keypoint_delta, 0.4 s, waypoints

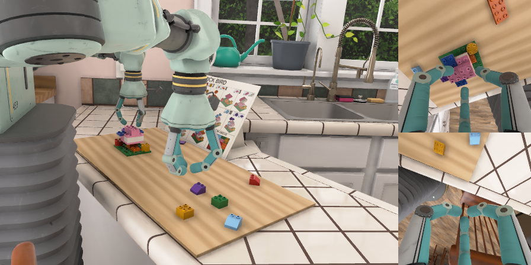R -12 248 579, 0 100 0, 48 0 -88, 12, tips 0 -14 133, 12 7 133, -12 7 133. L -222 320 1190, 0 100 1, 66 0 -75, 48, tips 0 31 146, 28 -16 146, -28 -16 146. Base. Camera 442, 1 28 96, 100 -5 0

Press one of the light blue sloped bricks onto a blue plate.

R500500500498500504502500496t500501499i500500500m500500500 L479492545529499542474500455t500501500i501500499m499500500 B500500500
